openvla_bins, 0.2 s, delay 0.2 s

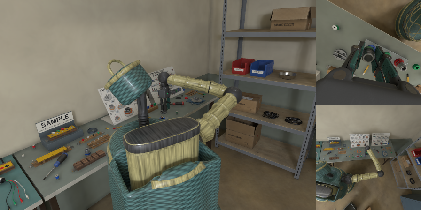R 57 15 1561, 6 92 40, -56 36 -75, 30. Base. Camera 735, -6 -92 -39

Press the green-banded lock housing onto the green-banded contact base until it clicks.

111 146 117 128 128 128 44 128 128 128
